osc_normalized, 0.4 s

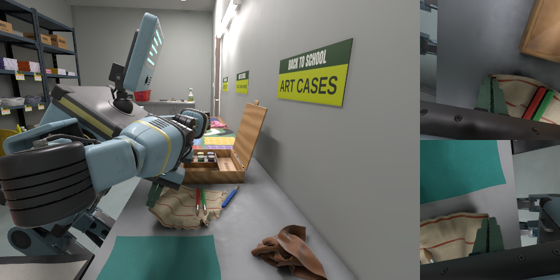R 315 -234 79, -38 3 -92, -92 -10 38, 2. L 331 -16 60, -22 -3 -98, 97 10 -22, 2. Base. Camera 495 -791 398, -3 97 -23, 100 3 2

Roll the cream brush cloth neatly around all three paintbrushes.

[-0.108, -0.019, -0.251, -0.015, 0.096, -0.001, 1.00, -0.062, -0.019, -0.177, -0.006, 0.062, -0.001, 0.97, 0.000, 0.000, 0.000]
